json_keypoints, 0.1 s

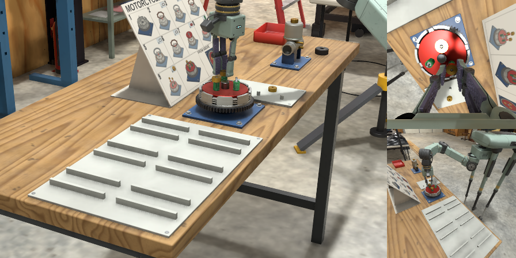R 698 202 106, 0 0 -100, 100 2 0, 23. Base. Camera -447 1326 626, 69 -61 -40, -66 -75 2
{"arm": {"points": [697.8, 202.1, 226.1, 676.2, 202.0, 106.1, 719.1, 202.8, 106.1]}, "base": [0.0, 0.0, 0.000]}

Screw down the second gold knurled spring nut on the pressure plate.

{"arm": {"points": [699.2, 202.2, 226.2, 690.3, 207.2, 106.2, 708.1, 197.8, 106.2]}}
